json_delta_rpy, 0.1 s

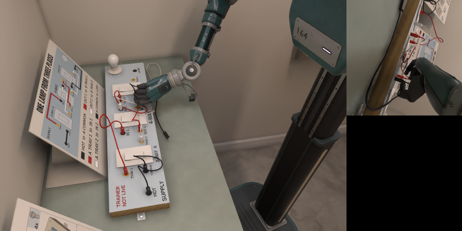R 415 -391 63, 62 -67 -42, 75 67 3, 13, tips 18 27 107, 18 66 108, 6 44 74, -10 40 65, -22 39 59. Base. Camera 609 394 787, -28 -63 -72, -92 39 1

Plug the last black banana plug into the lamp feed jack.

{"arm": {"position": {"x": -7.1, "y": 7.5, "z": 5.7}, "rotation": {"roll": 1.9, "pitch": 1.5, "yaw": 0.0}}}
